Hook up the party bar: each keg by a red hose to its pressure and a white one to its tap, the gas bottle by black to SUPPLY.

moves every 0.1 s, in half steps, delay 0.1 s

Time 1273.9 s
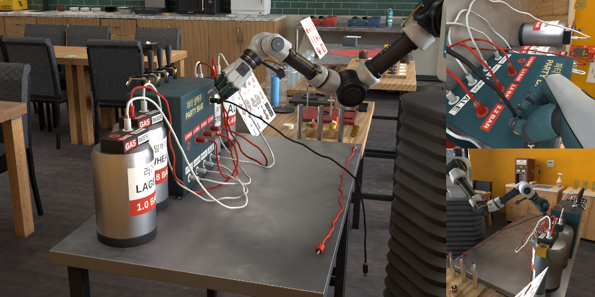C517 R496598693438573529472514405000t519537625i517554626m506545563r490542556l478541551e600592704

hold
hold
hold
hold
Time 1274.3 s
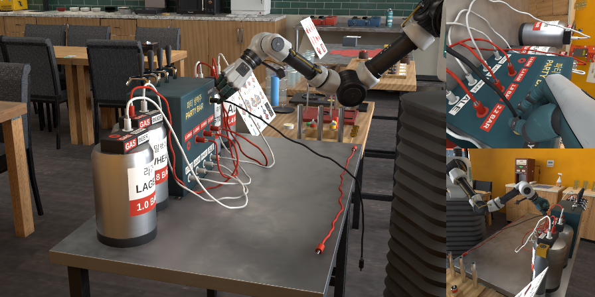C517 R496598693438573529472514405000t519537625i517554626m506545563r490542556l478541551e600592704

hold
hold
hold
hold
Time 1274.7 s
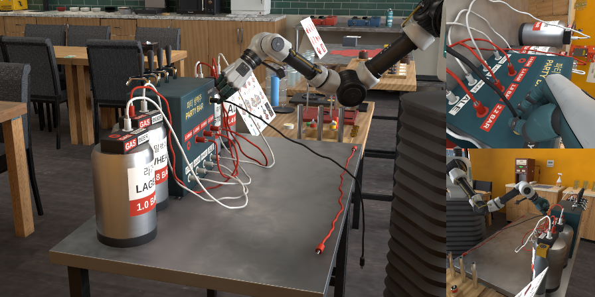C517 R496598693438573529472514405000t519537625i517554626m506545563r490542556l478541551e600592704

hold
hold
hold
hold
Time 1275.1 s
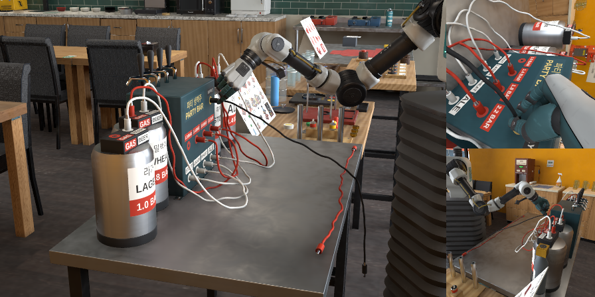C517 R496598693438573529472514405000t519537625i517554626m506545563r490542556l478541551e600592704

hold
hold
hold
hold
